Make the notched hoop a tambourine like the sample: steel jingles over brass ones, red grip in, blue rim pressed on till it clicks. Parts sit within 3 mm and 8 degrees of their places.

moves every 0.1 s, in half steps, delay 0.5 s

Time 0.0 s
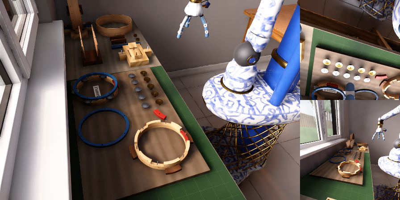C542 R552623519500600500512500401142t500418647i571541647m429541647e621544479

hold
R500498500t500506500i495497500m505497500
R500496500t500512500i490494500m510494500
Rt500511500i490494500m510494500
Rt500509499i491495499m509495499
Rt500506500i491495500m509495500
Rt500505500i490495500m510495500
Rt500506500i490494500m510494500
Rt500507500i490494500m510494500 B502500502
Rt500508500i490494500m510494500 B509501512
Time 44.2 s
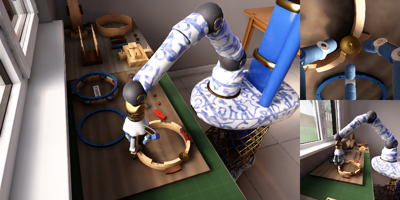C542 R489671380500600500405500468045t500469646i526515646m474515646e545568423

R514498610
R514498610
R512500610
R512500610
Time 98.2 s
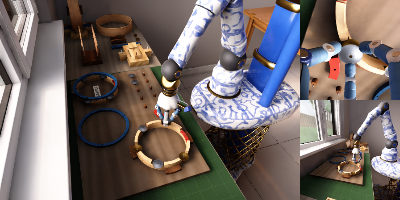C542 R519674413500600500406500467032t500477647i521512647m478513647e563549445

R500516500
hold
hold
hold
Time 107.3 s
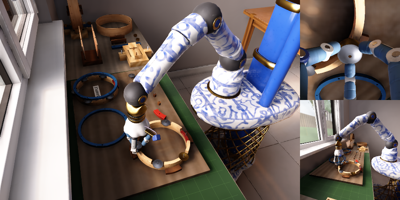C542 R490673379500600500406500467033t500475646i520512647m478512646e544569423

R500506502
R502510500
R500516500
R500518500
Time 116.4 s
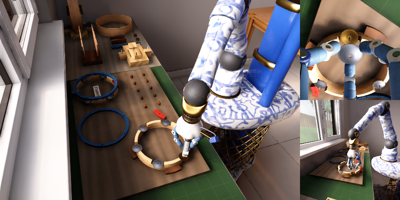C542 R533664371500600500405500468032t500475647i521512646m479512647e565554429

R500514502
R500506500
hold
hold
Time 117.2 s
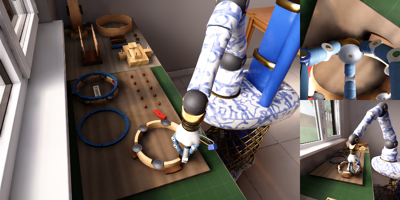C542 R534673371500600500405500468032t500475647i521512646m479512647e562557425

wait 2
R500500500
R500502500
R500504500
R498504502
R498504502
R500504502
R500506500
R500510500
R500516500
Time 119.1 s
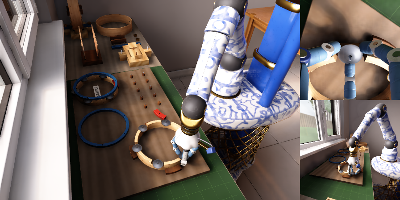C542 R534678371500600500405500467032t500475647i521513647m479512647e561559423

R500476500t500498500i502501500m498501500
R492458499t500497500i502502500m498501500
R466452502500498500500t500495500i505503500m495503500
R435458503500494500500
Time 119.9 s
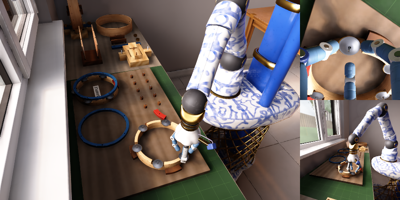C542 R532671371500600500405500467039t500472647i523514647m476513647e562557425

R389500504500488500500
R387502502500488502500
R387502502500488502500
R391504504500490502500
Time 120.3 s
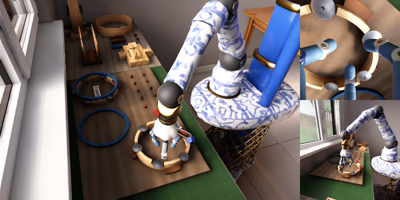C542 R512667372500600500408500461046t500469647i527516647m473516647e555559427

R397514503500490502500
R409526502500490502500
R439540502
R472546499498498502500
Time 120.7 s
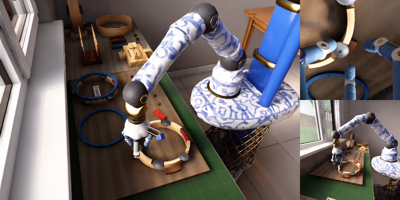C542 R488667372501600500412501453046t500469647i527516647m472516647e542570425

R492530499
hold
R502500500500500502500
hold
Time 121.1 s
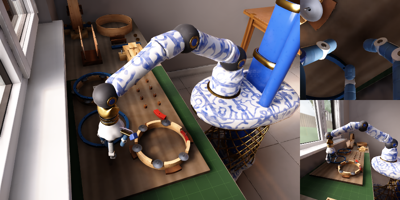C542 R467671373501600501416501446046t500469647i527516647m472516647e529586422

hold
R500480500
R504462504
R522454520
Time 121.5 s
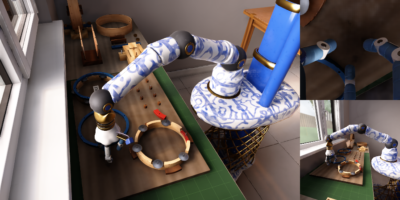C542 R465676373501600500416500446046t500469647i527516647m472516647e526591421

R540460538500502500500
R556474556500506500500
R567490566500508498500
R573498570502508498500
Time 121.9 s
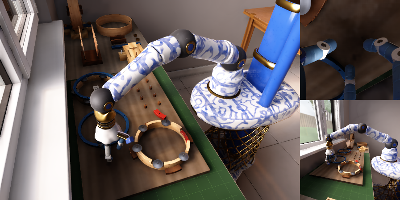C542 R465674373500600500416500446046t500469647i527516647m472516647e527590421

R575500570502510498500
R575500572500510498500
R573498574500508498500
R573498572502508498500
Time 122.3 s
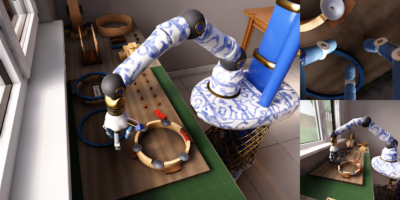C542 R475667382499600499414499448046t500469647i527516647m472516647e533576428

R573500570502510498500
R571502570500510498500
R571506570500508498500
R565516565502508498500
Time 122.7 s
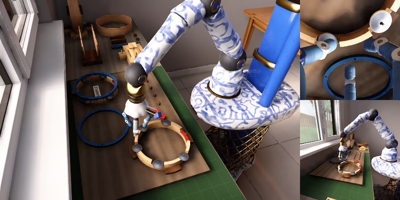C542 R491667398499600499411499454046t500469647i527516647m472516647e544561437

R557528554502508498500
R533538534
R512542515
R504528504
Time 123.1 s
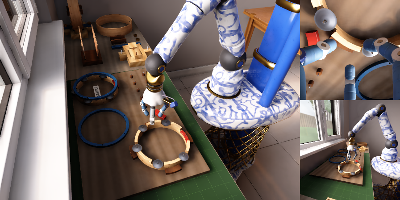C542 R507667413499600499408499460046t500469647i527516647m472516647e557552446

hold
Ri503500501
hold
R500498500i504500501
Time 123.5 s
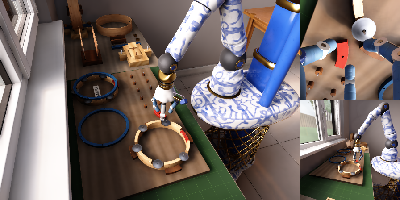C542 R517674423500600500407500464046t500469647i527516647m472516647e562549450

R498484502500498500500i505500501
R493470507500492500500
R479472526500476500500i501500500
R469490543500460500500
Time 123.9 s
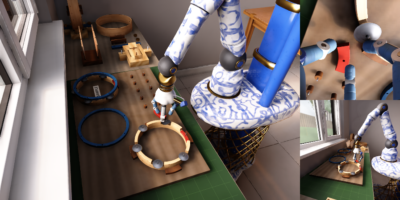C542 R517676423500600500407500464045t500469647i525516646m472516647e560550449

R474526537500452500500i499500500
R486552519500456500500
R493554505502472500500
R498540502
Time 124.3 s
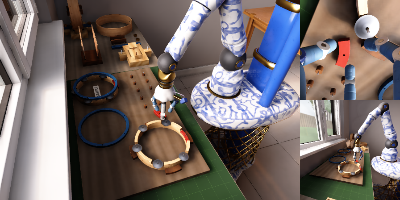C542 R516672424500600500409500460048t500469647i529516647m472516647e562548450

R502520500
hold
hold
hold
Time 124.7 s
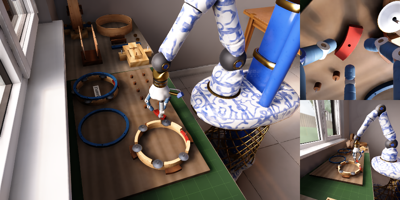C542 R511679431501600500426500433047t500469647i528516647m472516647e557550453

Rt500503500i497498500m503498500
Rt500505500i495497500m505497500
Rt500505500i495497500m505497500
Rt500505500i495497500m505497500
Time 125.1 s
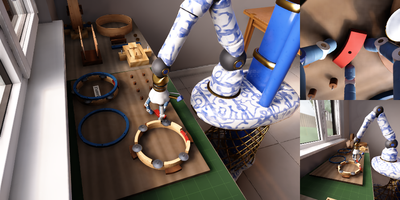C542 R511682431500600500427500432047t500469647i528516647m472516647e552553451

Rt500505500i495497500m505497500
Rt500505500i495497500m505497500
Rt500505500i495497500m505497500
Rt500501499i498499499m502499499
Rt500504498i495497497m505497497
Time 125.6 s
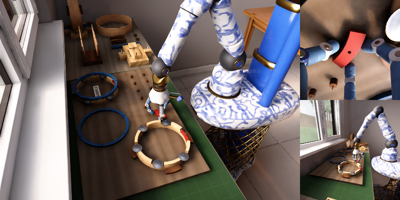C542 R511682431500600501427500432037t500474647i523513647m477513647e553553451

hold
R500498500t500505498
R500484500i499497499m502496499
R500466500498496500500
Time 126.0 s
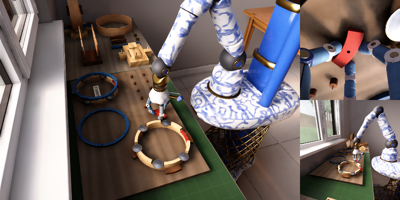C542 R511682431500600501427500432028t500478647i519511648m481511648e553553451

R500458500498484500500
R500458500500468500500
R502462496502456500500
R507468491500450500500
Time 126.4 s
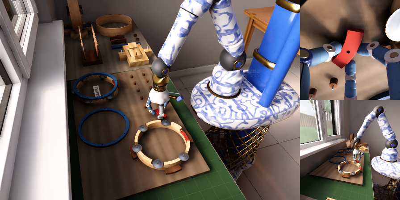C542 R511682431500600501427501432025t500478647i516511646m483511646e553553451

R512474485500448500500
R516478482500448500500
R518484478500446500500
R521490476500446500500
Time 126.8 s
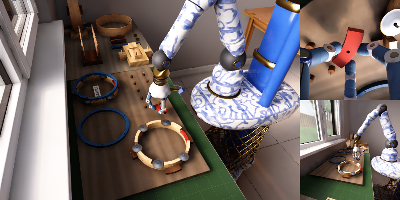C542 R511673430500600500439500421025t500478647i517510646m483511646e559549454

R521494476500448500500
R521496474500448500500
R521498474500448498500
R523498474500448498500
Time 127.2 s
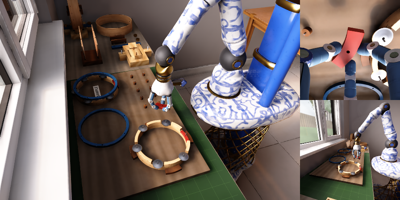C542 R514668427500600500474500403025t500478647i517510646m483511646e564547456

R523498476500448500500
R523498476500448500500
R521498474500448500500
R521498474498448500500
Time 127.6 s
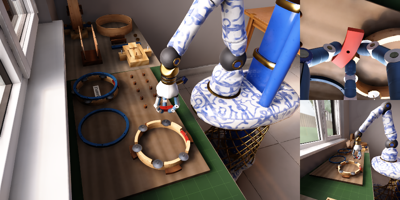C542 R519667422500600500514500401025t500478647i517510646m483511646e566547455

R521498474498448500500
R521500474500448500500
R523500474500448500500
R523500474500448500500
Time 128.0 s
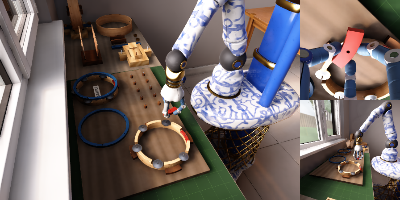C542 R523666416500600500551500414025t500478647i517510646m483510646e567546455

R521500476500448500500
R521500474500448500500
R521498474500448500500
R521498474500448500500
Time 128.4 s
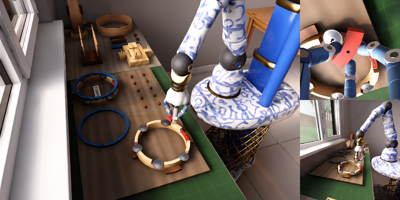C542 R528666410500600500580500441025t500478647i517510646m483510646e567546454

R521500476500450500500
R523500476498448500500
R523500474498448498500
R519500476500452500500
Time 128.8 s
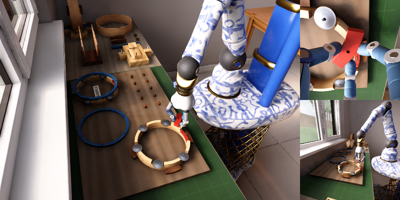C542 R533666405500600500597500476025t500478647i517510646m483510646e567547453

R512500485500470500500
hold
hold
hold
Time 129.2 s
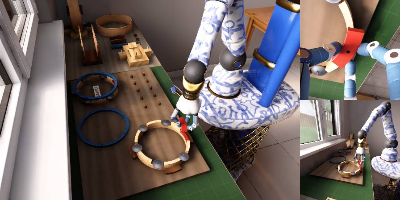C542 R537666400500600500599500515025t500478647i517510646m483510646e566547452

R506500505498506502500
R509500507498510502500
R511498507
R508500505
